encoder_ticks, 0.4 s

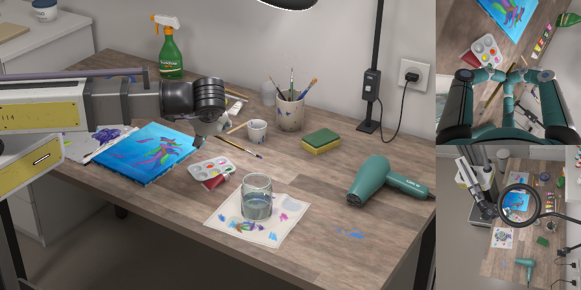R joints -38 54 49 43 -92 -60, 369 462 163, -44 52 -73, 0 82 58, 3, tips 0 -13 132, 7 3 132, -7 4 132. Torso joints 613. Camera 1218 -640 982, -51 68 -53, 81 58 -3
1616,54,49,2536,1006,1370,3,0,-13,132,7,3,132,-7,4,132,613

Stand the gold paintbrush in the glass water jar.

1670,71,66,2675,955,1618,1,0,-11,131,3,2,130,-3,1,130,613
